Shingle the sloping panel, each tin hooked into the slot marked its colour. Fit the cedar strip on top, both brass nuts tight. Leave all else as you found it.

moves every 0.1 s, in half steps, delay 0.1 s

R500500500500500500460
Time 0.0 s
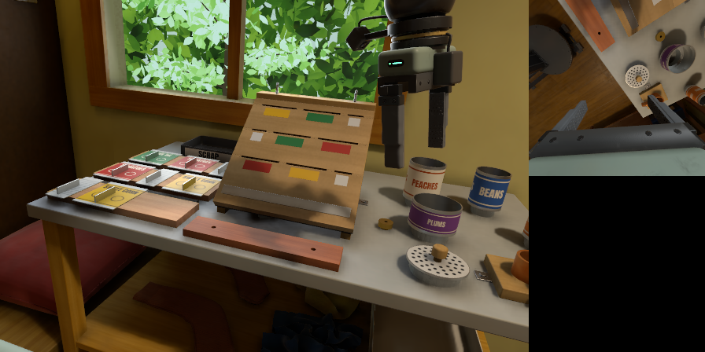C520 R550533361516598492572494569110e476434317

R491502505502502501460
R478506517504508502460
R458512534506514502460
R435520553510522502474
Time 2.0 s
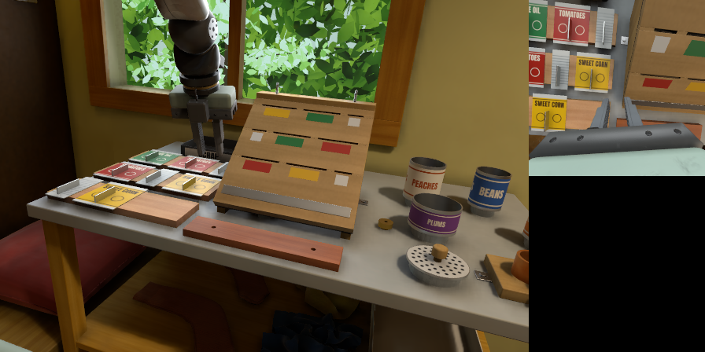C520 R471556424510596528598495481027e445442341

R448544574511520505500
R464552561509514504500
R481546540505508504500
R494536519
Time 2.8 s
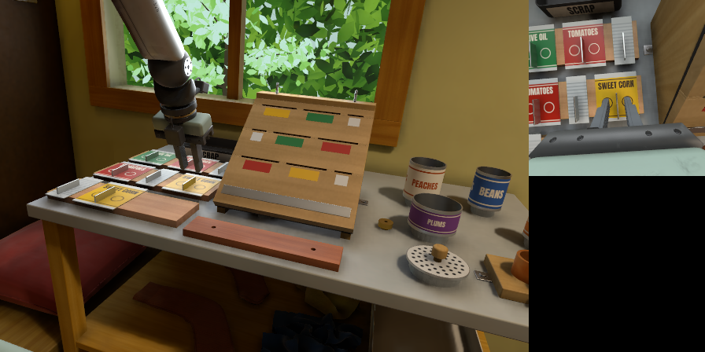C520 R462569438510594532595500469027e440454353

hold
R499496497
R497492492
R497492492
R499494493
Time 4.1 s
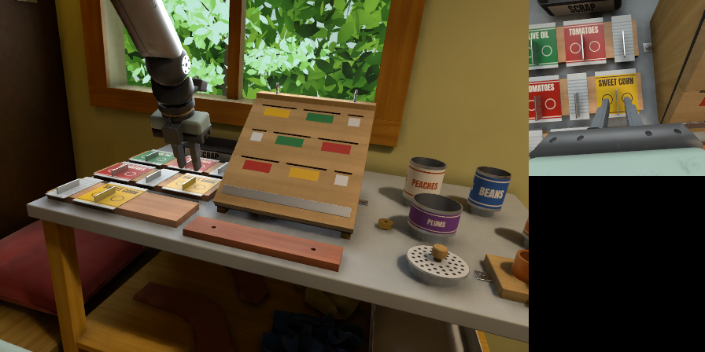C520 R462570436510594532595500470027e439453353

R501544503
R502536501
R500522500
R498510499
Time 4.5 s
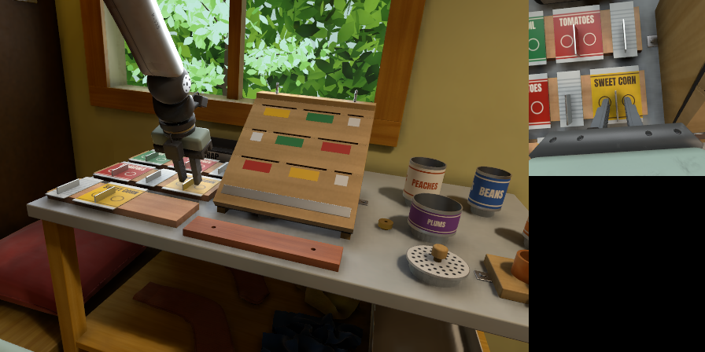C520 R462577437510594532595500470027e440458356

hold
hold
R500500500500500500474
hold
hold
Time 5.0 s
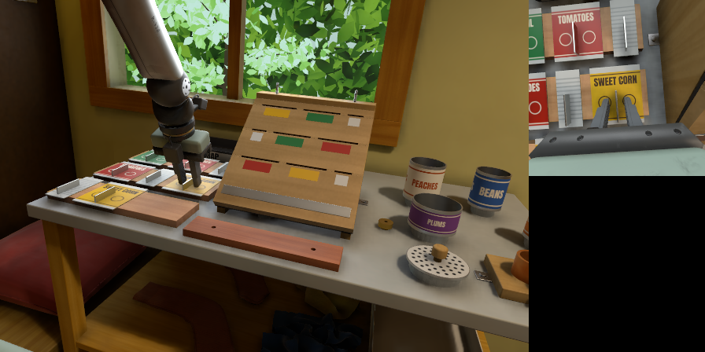C520 R462578437510594532595500470003e440458357

hold
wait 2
R500484500
R501468498503500499500
R502448486505500498500
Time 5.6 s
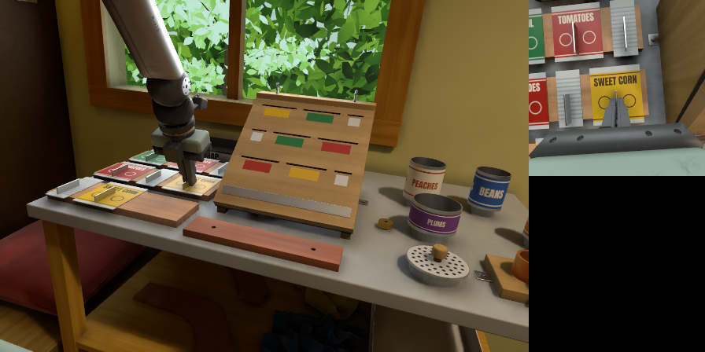C520 R462576437510594532595500470002e440456355

R502434468510500496500
R503432445518500492500
R509440428525500491500
R522450420528502490500
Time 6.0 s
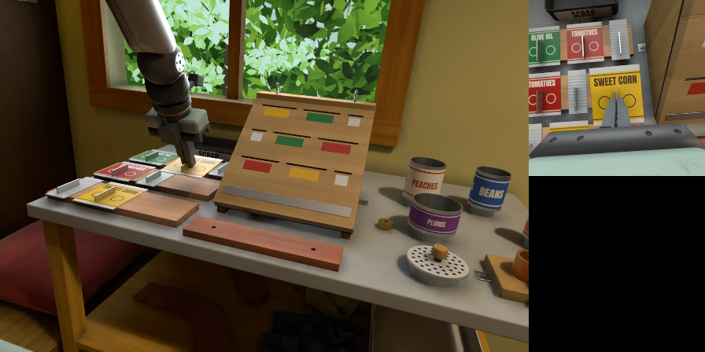C520 R462562428514589543595500470002e438441341

R539460421528502490500
R561474432527500492500
R581486445525500493500
R592498461520500493500
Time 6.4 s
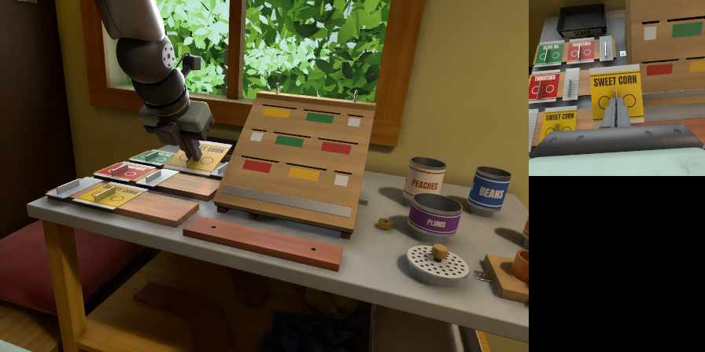C520 R473554412520577561595500469002e449433328

R593504469518500494500
R598508474515500495500e581512493
R598510472515500495500
R600510474516500494500
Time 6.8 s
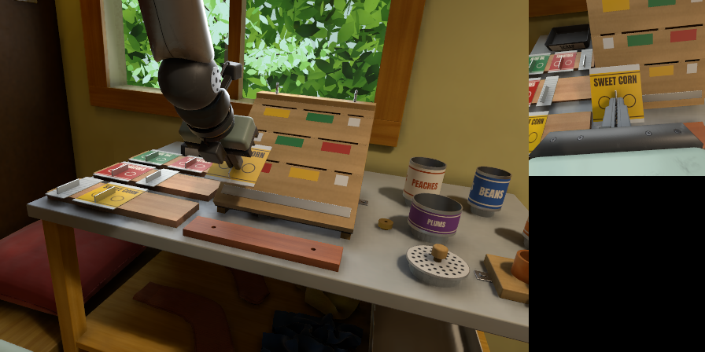C520 R494555405523568570595500469002e466435326

R596512477515500495500
R583520487512500496500
R566526497510500496500
R539524505
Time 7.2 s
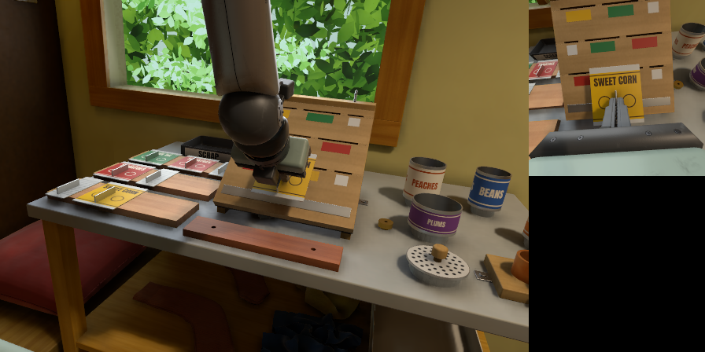C520 R514559401525559577595500469002e480442328

R516520509503502499500
R504510506
R501504503500500500500
hold
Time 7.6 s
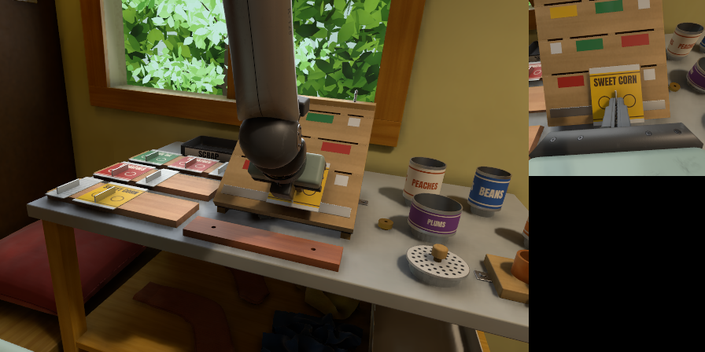C520 R517562403526557578595500469002e482445330

hold
hold
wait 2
R500504504
R501508507500498500500
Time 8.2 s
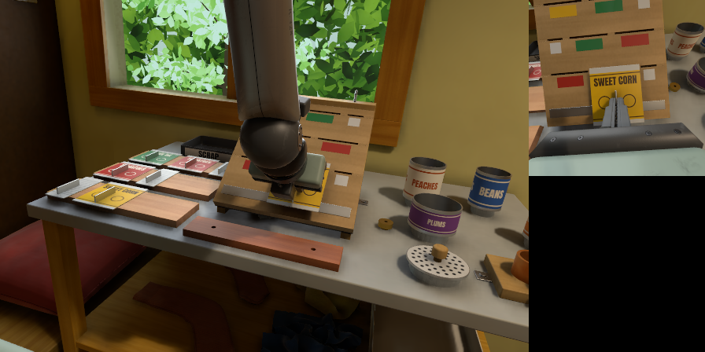C520 R518563403526557578595500469002e483445330

R501510507
R502510505
R503514508503500499500
R502516510
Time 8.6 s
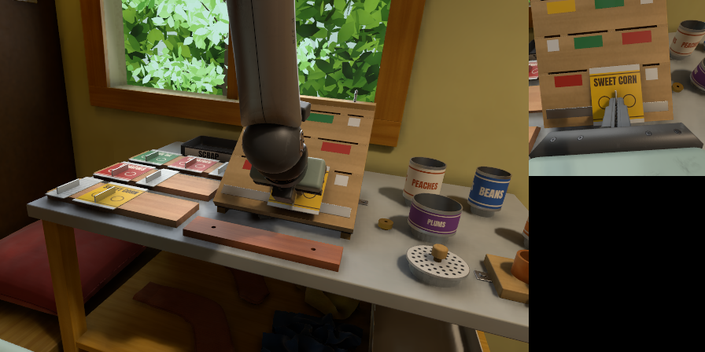C520 R518565405525557578595500470002e484447332

R501510507503500499500
hold
hold
R500500500500500500518
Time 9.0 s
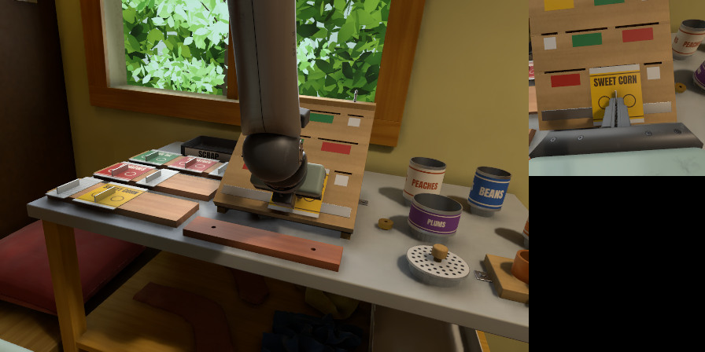C520 R518567406525556579595500470002e485449333

hold
hold
hold
R499498497
R498488490
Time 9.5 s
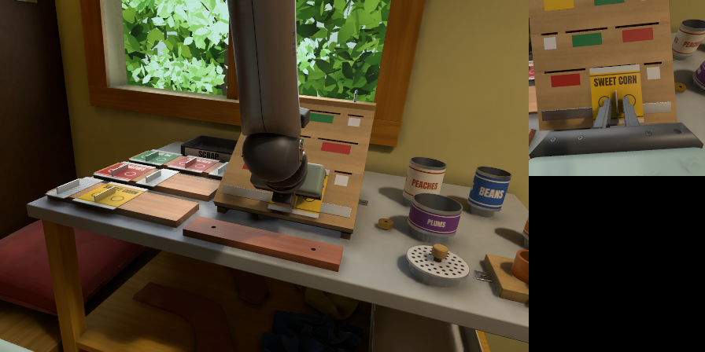C520 R518567406525556579595500470020e485449333

R492472484500500500508
R475452487497500501500
R456438497492500503500
R439434516490500504500
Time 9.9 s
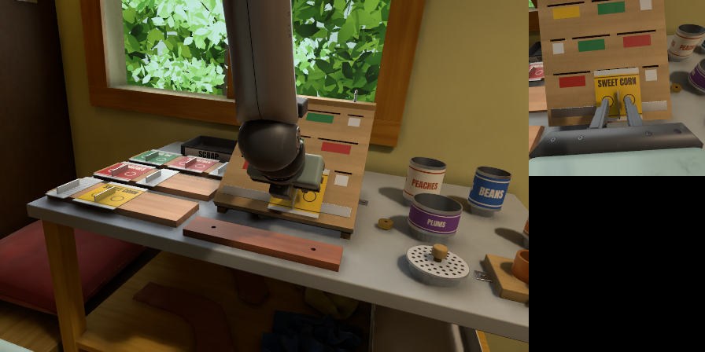C520 R514559403525557578595500470028e478440327

R430438533488500504500
R426450552485500505500
R429462566482500506500
R435478577482500508500
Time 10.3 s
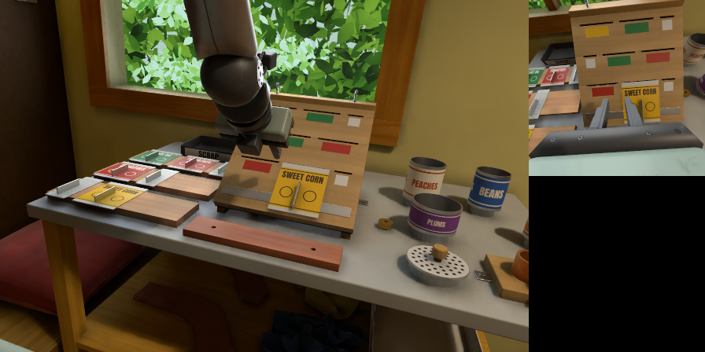C520 R499546411523566572595500469028e463433323

R437490582480500507500
R440498587478500506500
R443504591478500506500
R450512590480500507500
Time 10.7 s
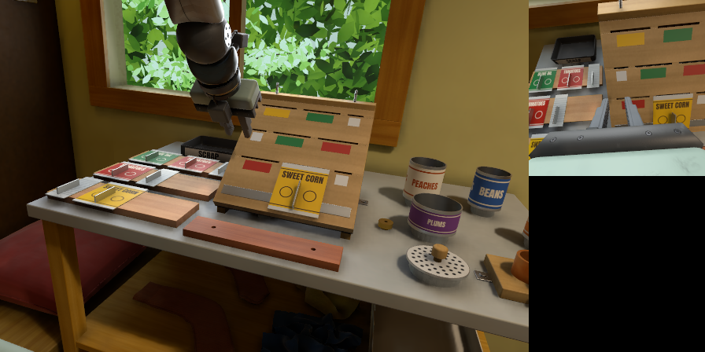C520 R485544430519577560595500470028e453437334

R453516591480500507500
R462526590480500507500
R471540590480500507500
R489558584482500506500
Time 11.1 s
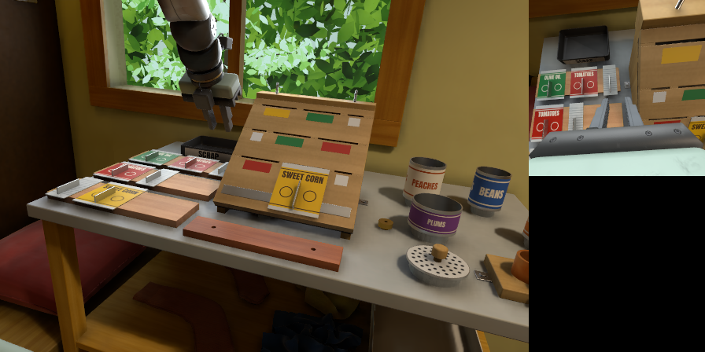C520 R476549450515587547595500469028e450451351

R501570574485500505500
R508572558490500504500
R508566542494500504500
R507548525497500501500
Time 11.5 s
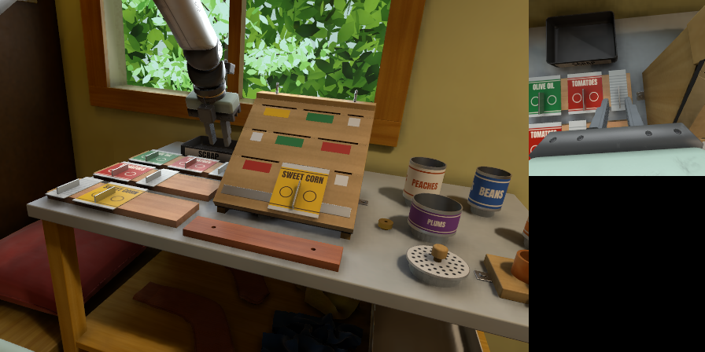C520 R476564464512592537595500469028e454471364

R504530510
R501512503
R500504500
hold
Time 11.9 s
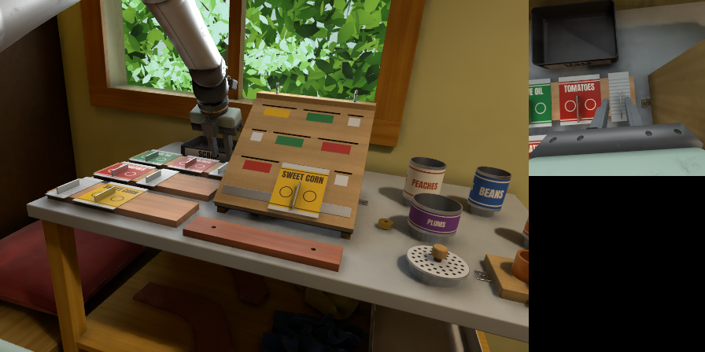C520 R476570467512592536595500469028e454475366

hold
hold
hold
R502508501
R504516502
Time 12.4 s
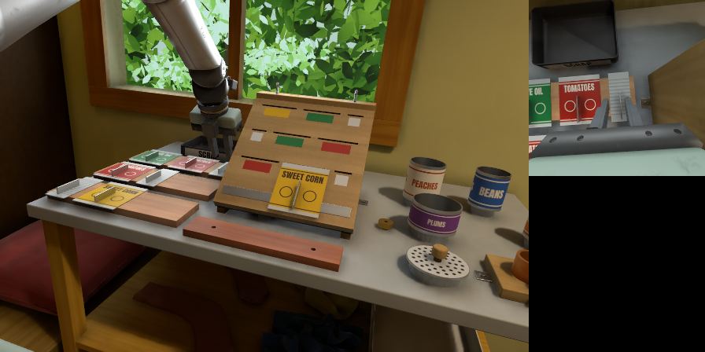C520 R476571467512592537595500469028e454475366

R504528502
R501532503
R502528501
R500516500
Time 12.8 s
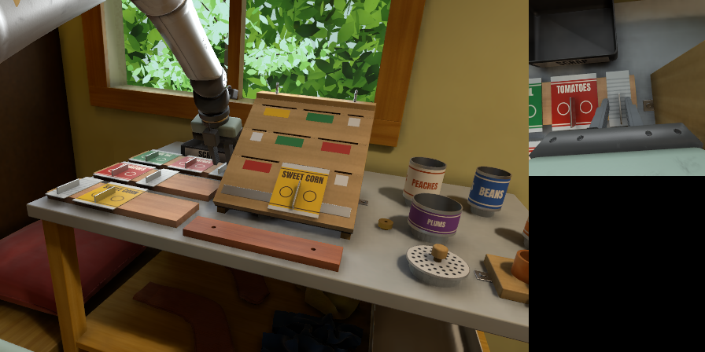C520 R477577467512592536595500469028e455479368

R500506500
hold
hold
R500500500499500502472
hold
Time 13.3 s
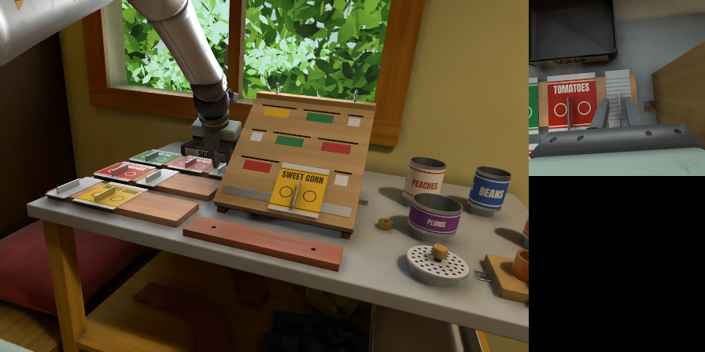C520 R477578467512592536595500469028e455480368

hold
hold
hold
hold
R496484500
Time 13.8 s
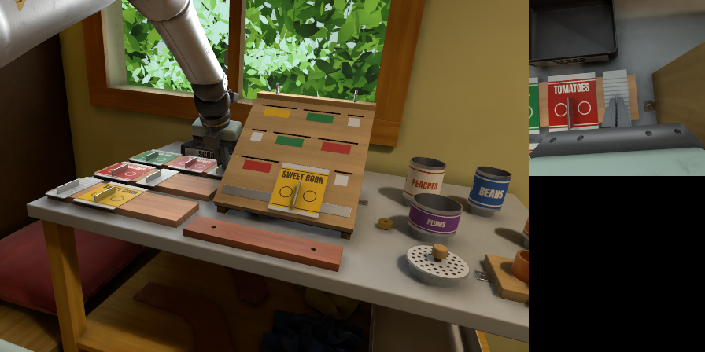C520 R477578467511593536595501469002e455480368

R490466498
R485444485
R482432464501500498500
R481430438
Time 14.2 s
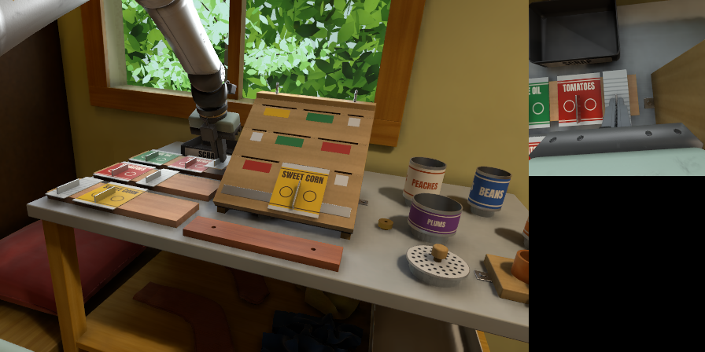C520 R474569465511592537595500469002e452469363

R478438417503500499500
R482444408
R484446404
R485448405501500498500
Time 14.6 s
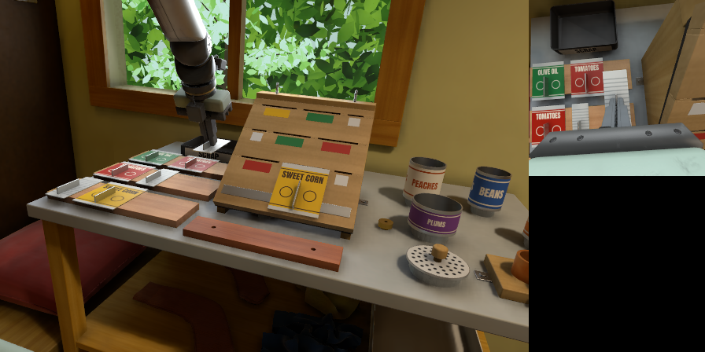C520 R470555447512591539595500469002e449449348

R490450405503500499500
R508460404507500499500
R534470408512500496500
R561488421516500494500
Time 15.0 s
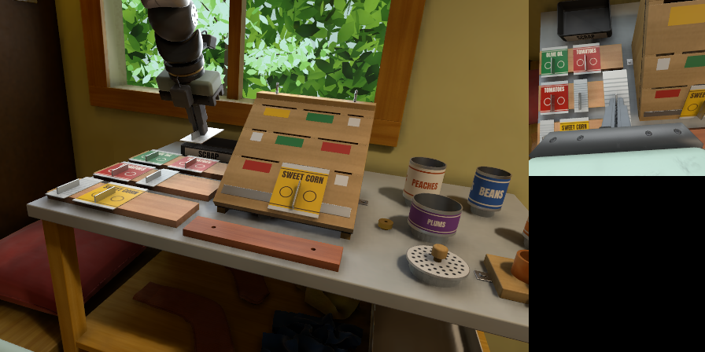C520 R471545426514589543595500469002e448434330

R583504437520500493500
R594516451522500494500
R600520457522500494500
R600522462523500492500
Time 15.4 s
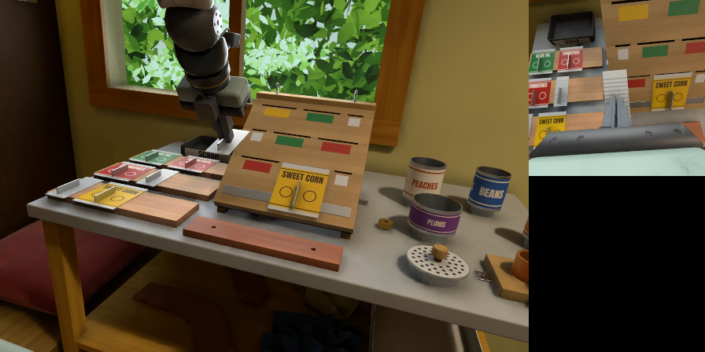C520 R489546413518581556595500470002e463432321

R600522462523500492500
R599522459523500492500e588522472
R602522458523500492500e583528472
R599522459522500494500
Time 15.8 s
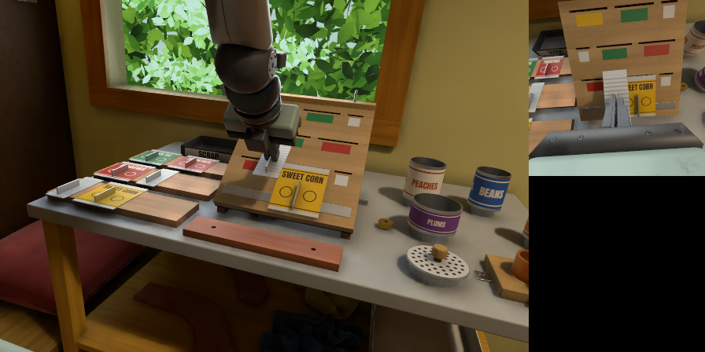C520 R511551404522569569595500470002e482437315

R599524461522502494500
R588528472520500493500
R571532486515500495500
R545530501508500497500
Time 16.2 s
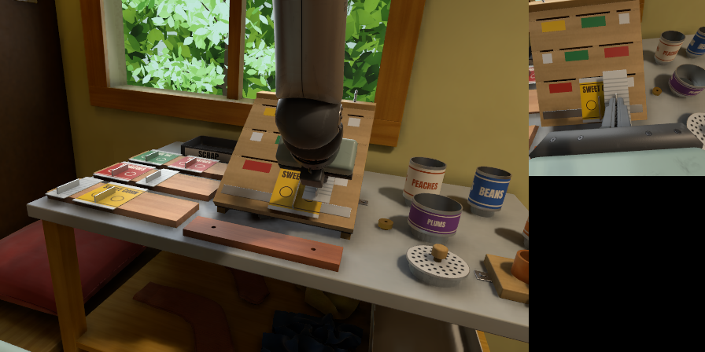C520 R531557397525556579595500470002e499446311

R520524508
R506514507
R501504503500502500500
hold
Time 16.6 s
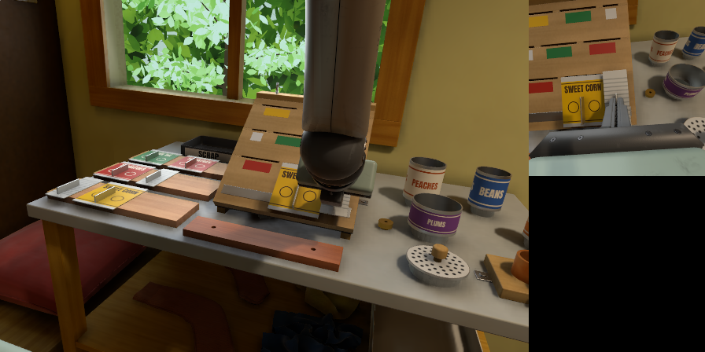C520 R535561398525554580595500470002e502450313

hold
R501504503
R501508507
R503510508503500499500
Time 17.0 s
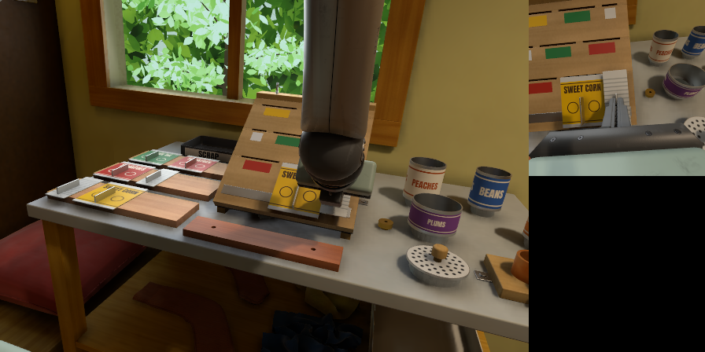C520 R535562399526554580595500469002e503450313

R502510505
R501514507
R502516510503500499500
R504510506
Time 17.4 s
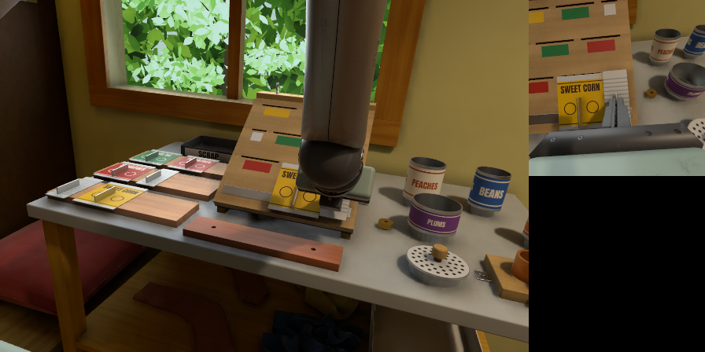C520 R536565401526553581595500469002e505453316

hold
hold
hold
R500500500500500500518
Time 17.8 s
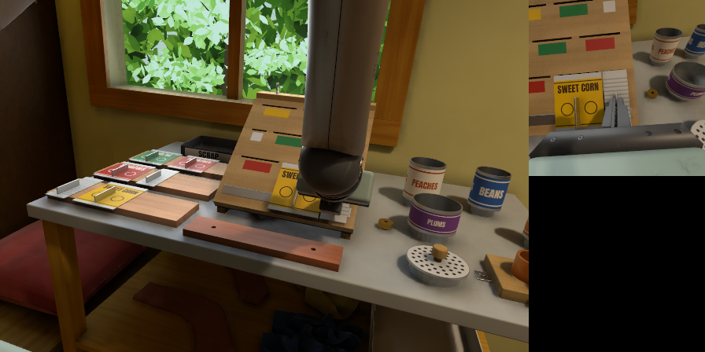C520 R536565401526552581595500469002e505454316

hold
hold
hold
R497494497
R495482487
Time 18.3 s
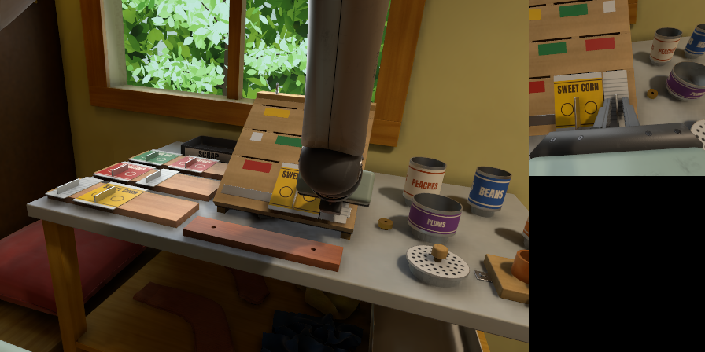C520 R536565401526552581595500469020e505453316

R485470485499500502506
R468462493495500502500
R447460513493500501500
R429466535490500502500
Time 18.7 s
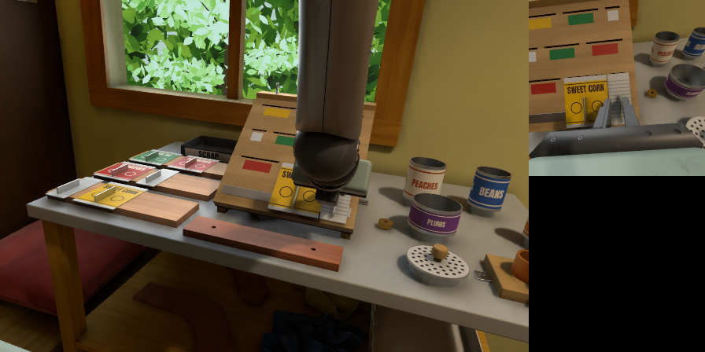C520 R531558399526554580595500469020e497445314

R420472551487500505500
R417476559485500505500
R417476559485500505500
R417478559485500505500
